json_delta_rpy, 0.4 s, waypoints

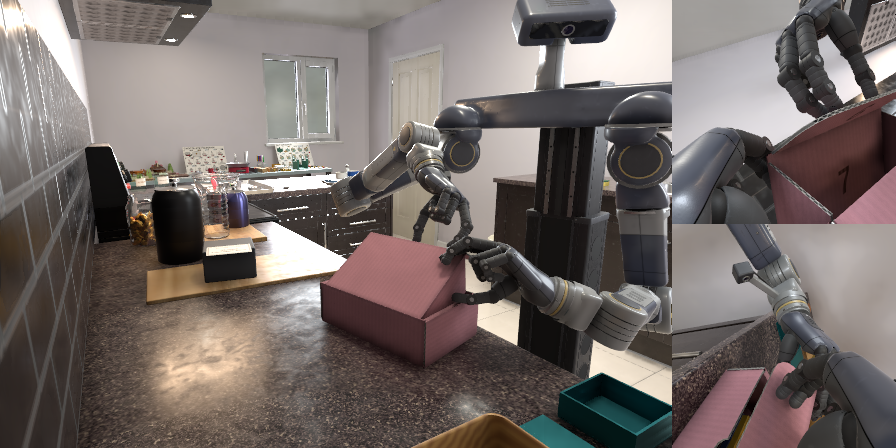R 415 2 146, 55 6 -84, -10 99 0, 62, tips 15 8 124, 24 86 125, 6 86 125, -10 40 66, -21 39 60. L 483 98 113, 73 -64 -25, -2 35 -94, 47, tips 13 -18 124, 24 -82 126, 6 -79 125, -10 -41 65, -21 -39 58. Base. Camera 1024 493 350, -59 -77 -22, -79 61 -2

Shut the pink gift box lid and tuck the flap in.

{"right": {"position": {"x": 13.4, "y": 0.4, "z": -23.4}, "rotation": {"roll": 0.8, "pitch": -7.0, "yaw": 0.2}, "thumb": {"thumb_x": -0.2, "thumb_y": 0.0, "thumb_z": 0.0}, "index": {"index_x": 0.1, "index_y": 0.9, "index_z": 0.3}, "middle": {"middle_x": 0.0, "middle_y": -0.1, "middle_z": 0.0}, "little": {"little_x": 0.1, "little_y": 0.3, "little_z": -0.7}}, "left": {"position": {"x": 0.8, "y": -0.2, "z": -3.4}, "rotation": {"roll": 0.2, "pitch": 0.3, "yaw": -0.1}, "grip": 0.53, "thumb": {"thumb_x": 2.2, "thumb_y": 4.6, "thumb_z": 0.7}, "index": {"index_x": -0.1, "index_y": 3.0, "index_z": -0.3}, "middle": {"middle_x": 0.0, "middle_y": 0.1, "middle_z": 0.0}, "ring": {"ring_x": 0.0, "ring_y": 0.0, "ring_z": 0.2}, "little": {"little_x": 0.8, "little_y": 0.0, "little_z": -0.7}}, "base": {"forward": 0.1, "left": -0.2, "turn_left": 0.0}}
